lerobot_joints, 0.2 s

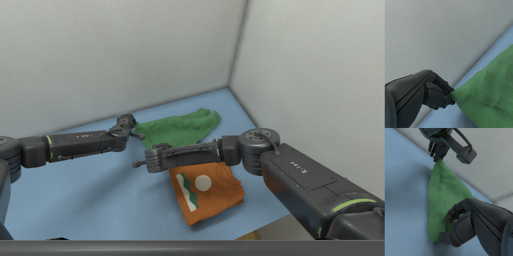R joints 57 -3 -105 78 23 -76 99, 435 122 842, -5 0 -100, 100 1 -5, 28, tips 12 19 104, 18 59 105, 4 60 106, -10 60 102, -23 61 91. L joints 60 47 -105 86 -11 -48 114, 593 274 866, 37 5 -93, -92 -15 -37, 0, tips 10 -35 105, 21 -38 104, 2 -43 106, -11 -38 103, -23 -39 92. Torso joints 839. Base. Head 0 54. Camera 127 2 1499, 58 0 -82, 0 -100 0
{"right_j1.pos": 56.6, "right_j2.pos": -2.8, "right_j3.pos": -104.6, "right_j4.pos": 78.1, "right_j5.pos": 23.0, "right_j6.pos": -75.6, "right_j7.pos": 99.5, "right_grip.pos": 34, "right_thumb_x.pos": 12.4, "right_thumb_y.pos": 19.3, "right_thumb_z.pos": 104.1, "right_index_x.pos": 17.9, "right_index_y.pos": 59.4, "right_index_z.pos": 105.4, "right_middle_x.pos": 3.6, "right_middle_y.pos": 59.7, "right_middle_z.pos": 105.7, "right_ring_x.pos": -10.4, "right_ring_y.pos": 59.9, "right_ring_z.pos": 101.8, "right_little_x.pos": -22.7, "right_little_y.pos": 61.2, "right_little_z.pos": 91.4, "left_j1.pos": 60.3, "left_j2.pos": 46.8, "left_j3.pos": -105.3, "left_j4.pos": 85.8, "left_j5.pos": -11.1, "left_j6.pos": -48.0, "left_j7.pos": 114.0, "left_grip.pos": 0, "left_thumb_x.pos": 10.2, "left_thumb_y.pos": -34.9, "left_thumb_z.pos": 105.2, "left_index_x.pos": 21.2, "left_index_y.pos": -38.4, "left_index_z.pos": 104.2, "left_middle_x.pos": 2.4, "left_middle_y.pos": -42.7, "left_middle_z.pos": 106.1, "left_ring_x.pos": -10.9, "left_ring_y.pos": -37.7, "left_ring_z.pos": 102.5, "left_little_x.pos": -22.8, "left_little_y.pos": -39.3, "left_little_z.pos": 92.1, "t1.pos": 839.2, "forward.pos": 0.0, "left.pos": 0.0, "turn_left.pos": 0.0, "pan.pos": 0.0, "tilt.pos": 54.5}

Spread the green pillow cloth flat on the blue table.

{"right_j1.pos": 56.6, "right_j2.pos": -2.4, "right_j3.pos": -104.6, "right_j4.pos": 78.6, "right_j5.pos": 22.9, "right_j6.pos": -75.7, "right_j7.pos": 99.5, "right_grip.pos": 34, "right_thumb_x.pos": 12.4, "right_thumb_y.pos": 18.9, "right_thumb_z.pos": 104.6, "right_index_x.pos": 17.9, "right_index_y.pos": 59.0, "right_index_z.pos": 105.2, "right_middle_x.pos": 3.7, "right_middle_y.pos": 59.7, "right_middle_z.pos": 105.7, "right_ring_x.pos": -10.5, "right_ring_y.pos": 60.0, "right_ring_z.pos": 101.8, "right_little_x.pos": -22.6, "right_little_y.pos": 61.2, "right_little_z.pos": 91.3, "left_j1.pos": 60.3, "left_j2.pos": 46.8, "left_j3.pos": -105.3, "left_j4.pos": 85.8, "left_j5.pos": -11.0, "left_j6.pos": -48.0, "left_j7.pos": 114.0, "left_grip.pos": 0, "left_thumb_x.pos": 14.3, "left_thumb_y.pos": -53.5, "left_thumb_z.pos": 98.1, "left_index_x.pos": 16.5, "left_index_y.pos": -31.4, "left_index_z.pos": 100.3, "left_middle_x.pos": 3.6, "left_middle_y.pos": -37.2, "left_middle_z.pos": 103.3, "left_ring_x.pos": -10.9, "left_ring_y.pos": -37.7, "left_ring_z.pos": 102.5, "left_little_x.pos": -22.7, "left_little_y.pos": -39.3, "left_little_z.pos": 92.1, "t1.pos": 839.2, "forward.pos": 0.0, "left.pos": 0.0, "turn_left.pos": 0.0, "pan.pos": 0.0, "tilt.pos": 54.5}
